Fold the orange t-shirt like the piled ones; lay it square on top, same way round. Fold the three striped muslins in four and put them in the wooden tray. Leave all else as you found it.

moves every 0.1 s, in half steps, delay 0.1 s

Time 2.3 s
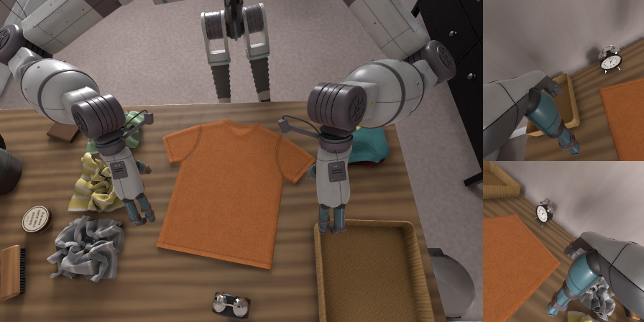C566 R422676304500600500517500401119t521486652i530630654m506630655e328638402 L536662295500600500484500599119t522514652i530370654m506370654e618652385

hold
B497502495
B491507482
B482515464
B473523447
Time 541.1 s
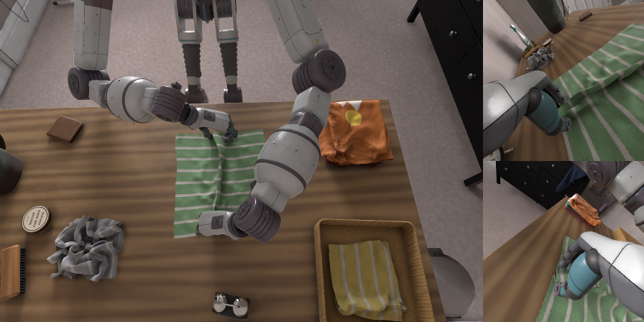C566 R467710369501600500600499500037t521523653i530580654m506581654e346689415 L468710287498600500600502500026t522468653i529422655m506421654e544653382

R508506500t501507500i500496500m500496500 L510508501t500497501m500504500
R508506500t500507500i500496500m500496500 L510508498t500497500i500505500m500504500
R508506500t500507500i500495500m500496500 L510508498t500496500i501506500m500504500
R507506498t500507500i500495500m500496500 L508508500t500496500i501506500m500504500
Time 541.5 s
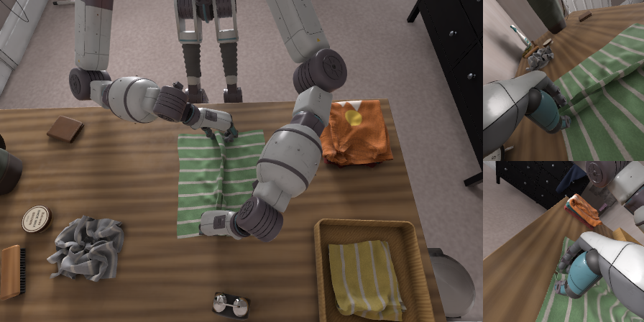C566 R468710369501600500600499500028t521527653i530575654m506575654e347690415 L470710287498600500600502500016t521463653i529428655m506426654e545653383

R507506498t501508500i500495500m500496500 L510508501i500506499m500504500
R508506500t501509499i500495500m500496500 L510508501t500496500i500507499m500505500
R508506500t500509499i500495500m500496500 L510508498t500496500m500505500
R508506500t500508499i500495500m500495500 L508508500t500497500i500505499m500505500
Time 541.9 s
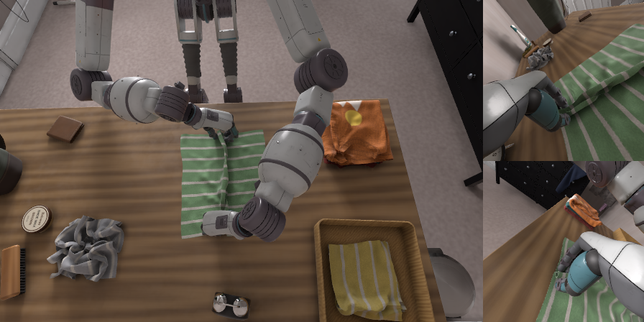C566 R469710369501600500600499500019t521531654i530570655m506571654e348690414 L471710287498600500600502500006t521459653i530434655m506430654e546653383

R507506498t500507500i500495500m500495500 L508508500t500496500i500501500m500505500
R507506498t500506500i500494499m500495500 Lt500501500m500505500
R504506499t500507500m500495500 L506508500t501494499i499505499m500502499
Rt500509499m500496500 Lt502480493i499515494m500506496
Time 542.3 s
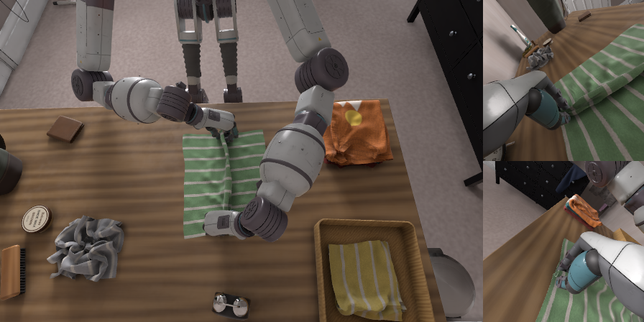C566 R471710369501600500600499500007t521537654i530563655m506565655e349690414 L472710287498600500600502500001t521457653i530435655m506436655e546653383

Rt501510499 Lt504467486i498523489m501510494
Rt501511499 Lt505462483i498526487m501512493
Rt501511497i500497499m500497499 Lm501511494
Rt503525492i499487495m500492496
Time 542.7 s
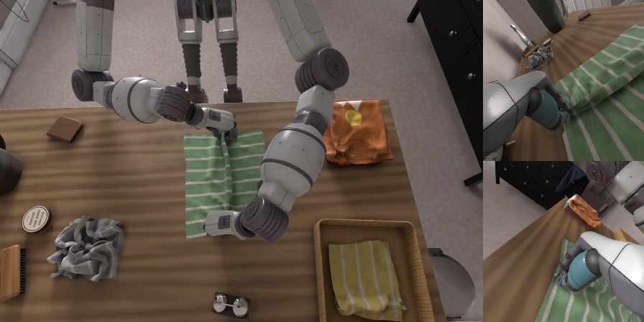C566 R471710369501600500600499500002t521540655i530562654m506562655e349690414 L473710287498600500600502500000t522455653i531436655m506438653e547653383

Rt504538484i498477489m501488493
Rt505542482i498475488m502487493
Rt506541482
Ri498476488
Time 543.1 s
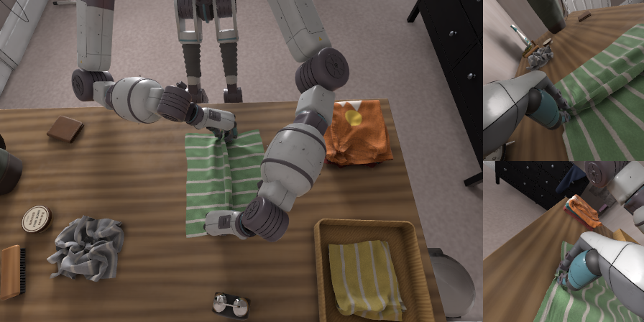C566 R471710369502600500600498500000t519543654i530560654m505560654e349690414 L473710287498600500600502500000t522455653i531436655m507438653e547653384

Rt508541482m503489494
hold
hold
hold
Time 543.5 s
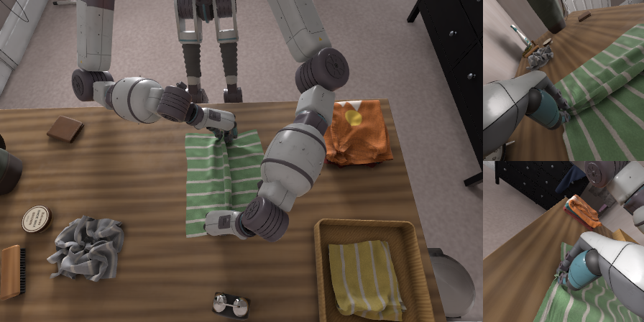C566 R471710369502600500600498500000t519543654i530560654m507560655e349690414 L473710287498600500600502500000t522455653i531436655m507438653e547653384

hold
R499498501 L499500499
R499490501 L499490499
R499476499m500487493 L499476499
R497464500 L497462500
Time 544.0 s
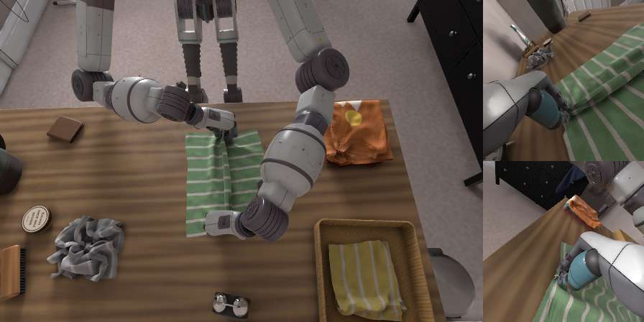C566 R471709369502600500600498500000t519543654i530560654m507561655e349690414 L473710287498600500600502500000t522455653i530436655m507438653e547652383

R493454502 L492454500
R487454502 L486452500
R482454499 L480452500
R477454498 L477454500500500503500
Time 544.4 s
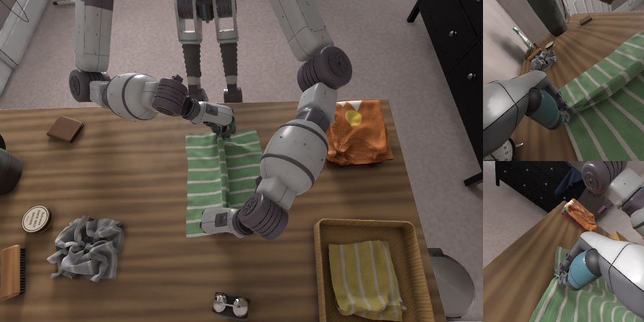C566 R470701369502600500600498500000t518543654i530559654m506560655e348687411 L471701287498600500600502500000t522455653i530436655m507438653e548650382

R473456499 L475456500
R473458499 L472458500
R472458500 L470458499501500501500e491480486
R470460499501500501500 L467458499
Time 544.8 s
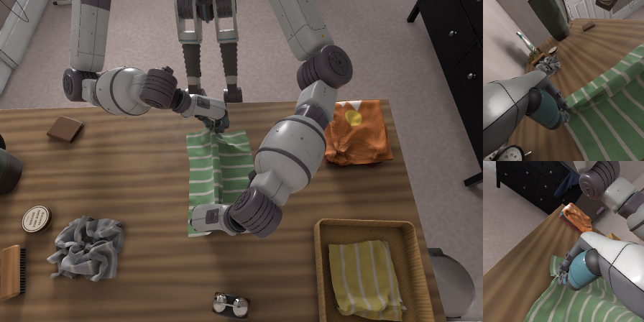C566 R466693369502600500600498500000t518543654i530559654m506560655e345684409 L467693287497600500600503500000t522455653i530436655m507438653e547647381

R470460499 L469458498500500503500
R470460499 L469460500
R469460500500500503500 L470460499
R470460499 L469458500
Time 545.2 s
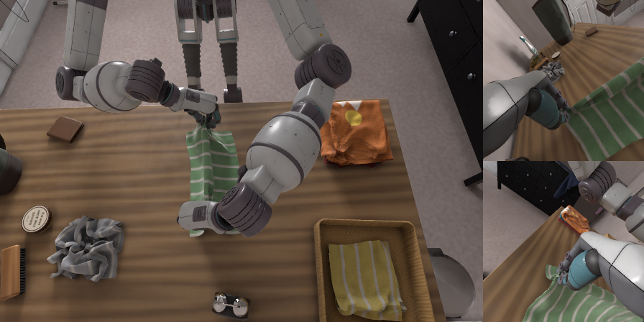C566 R460685368502600500600498500000t518543654i530559654m506560655e341680407 L461685287496600500600504500000t522455653i530436655m507438653e545644378

R467460499 L466460500501500501500
R467462499 L466460500500500503500
R469460500 L465460499
R469460500 L467460499
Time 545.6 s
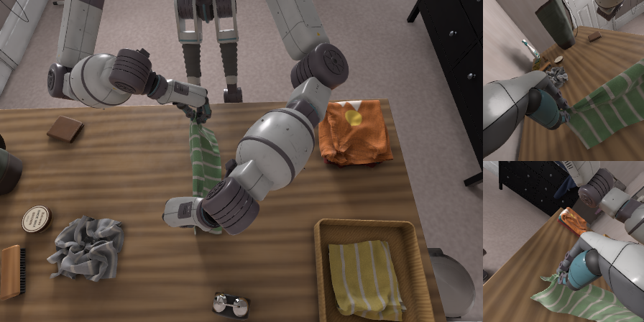C566 R453676368501600500600499500000t518543654i530559654m506560655e337676405 L453675287495600500600505500000t522455653i530436655m507438653e541641375

R469462500 L466462500e484478485
R467462499 L466462500
R470464499 L467464499500500503500
R473468499 L472468500
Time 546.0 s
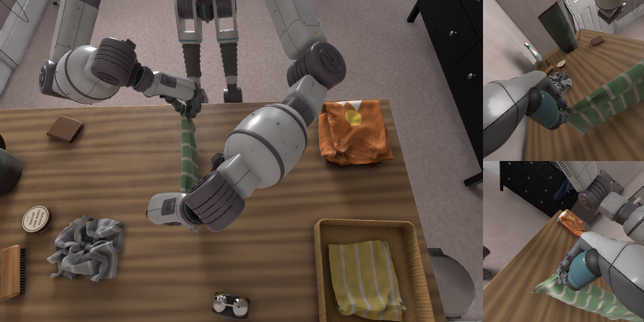C566 R446668369501600500600499500000t518543654i530559654m506560655e333672404 L447667287494600500600506500000t522455653i530436655m507438653e538637373

R479476499 L479474499
R486482500 L484480499
R492490500 L492492500
R497496500 L497498500
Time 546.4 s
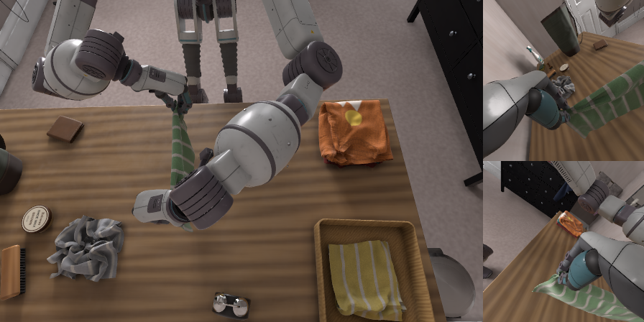C566 R442662368501600500600499500000t518543654i530559654m506560655e330669404 L442662287493600500600507500000t522455653i530436655m507438653e535635371

hold
hold
hold
hold
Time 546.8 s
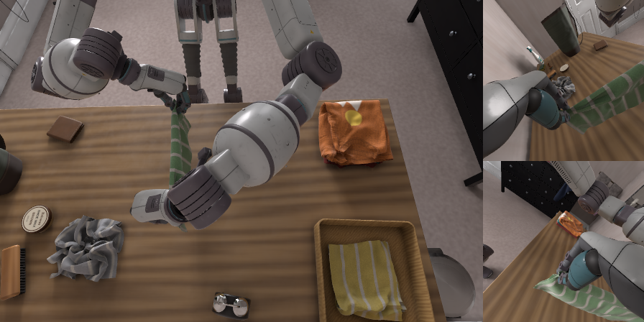C566 R442662368501600500600499500000t518543654i530559654m506560655e330669404 L442662287493600500600507500000t522455653i530436655m507438653e535635371

hold
hold
hold
hold
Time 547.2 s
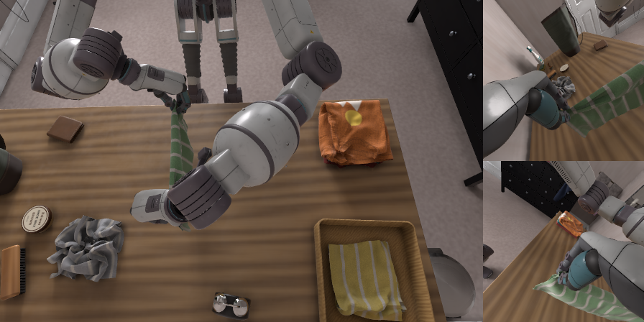C566 R441662368501600500600499500000t518543654i530559654m506560655e330669404 L442662287493600500600507500000t522455653i530436655m507438653e535635371

hold
hold
hold
hold
